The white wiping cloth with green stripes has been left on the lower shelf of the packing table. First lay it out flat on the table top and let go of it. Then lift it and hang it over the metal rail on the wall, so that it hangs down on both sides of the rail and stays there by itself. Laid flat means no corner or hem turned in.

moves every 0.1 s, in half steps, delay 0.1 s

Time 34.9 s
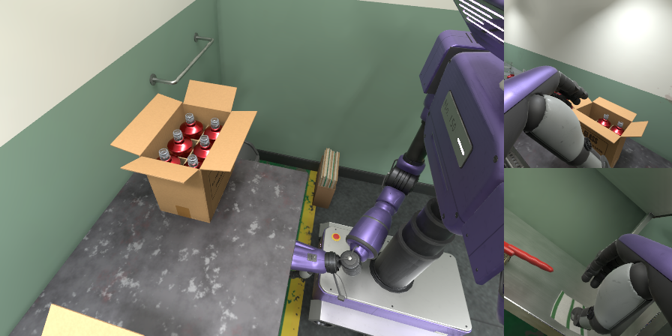C548 R535821386449585512417448518065t526537717i537628719m507628719r478628713l452632691e678739460 L514595237431556547569531565168t526519716i537318718m507317719r478316713l451319680e615683206

R500502500e501502487
L503498499
hold
hold
hold
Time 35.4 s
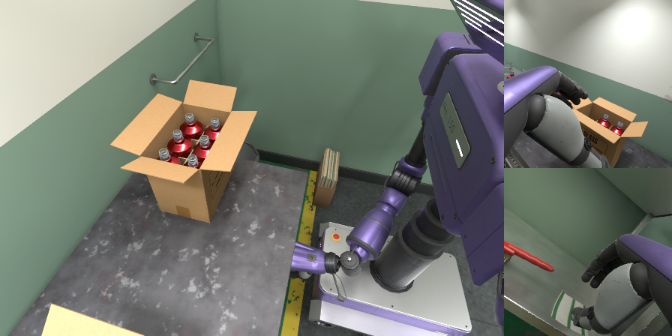C548 R535821386449585512417447518065t526537717i537628719m507628719r478628713l452632691e680740458 L514595237431556547569532565168t526519716i537318718m507317719r478316713l451319680e614683206

R500508500i500499500r500499500l500499500e479500500
R500518500500502500500t501504500i500497500m500499500e468498503
R498534499500504500500t500501500i500499500m500498500l500499500e452496500
R497548498500504500500t500505500i500497500e438492495
R495564497501504498500t500499500i500501500e426488485
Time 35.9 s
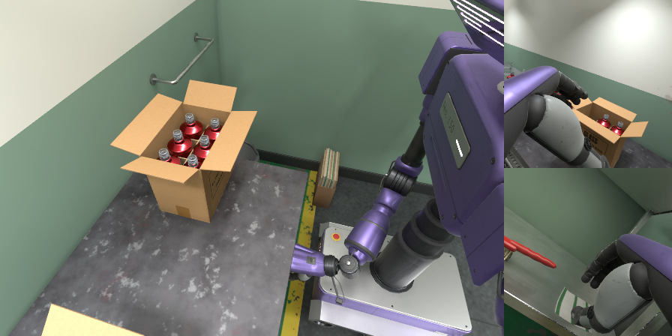C548 R535827385448584513418446520061t526539717i537626719m507627719r478628713l452631691e675739458 L514595237431556547569532565168t526519716i537318718m507317719r478316713l451319680e614683206

R493572496499504497500i500501500e417482476
R494572499499504495500e417476468
R496564500499504495500e426474464
R497550498e442476464
R500538500501502491500e464480466
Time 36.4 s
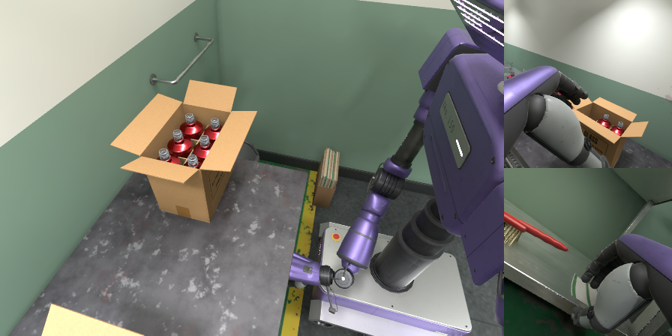C548 R533845385446583515421444524062t526538717i537626719m507626719r478628713l452631691e655734450 L514595237431556546569532565168t526519716i537318718m507317719r478316713l451319680e614683206

R500526500e478486474
R501518498e486490480
R502512501
R501504498
hold
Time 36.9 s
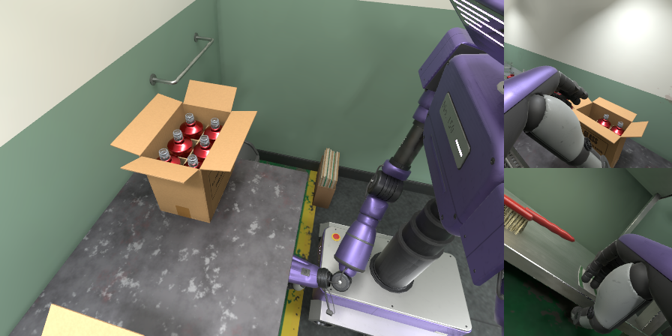C548 R533851385449584516419446525062t526538717i537626719m507626719r478628713l452631691e650731443 L514595237431556547569532565168t526519716i537318718m507317719r478316713l451319680e614683206

hold
hold
hold
R502502501
R502506501
hold
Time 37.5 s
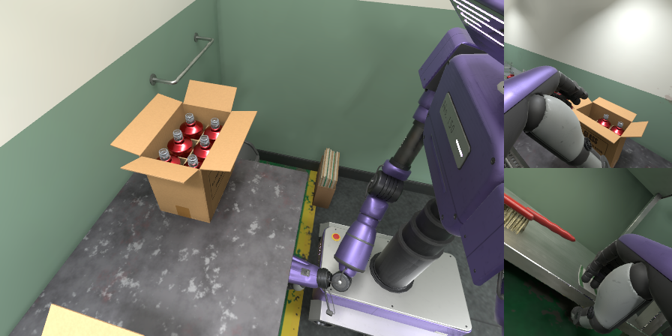C548 R533852385449585516419447524062t526538717i537626719m507627719r478628713l452631691e650731443 L514595237431556547569532565168t526519716i537318718m507317719r478316713l451319680e614683206

hold
R503498502t500503500i500495500m500500501r500496500l500496500
R506494501t500504500r500495500l500495500
R507492500i500494500r500495500l500495500
R505494499t500503501i500494500r500495500l500495500
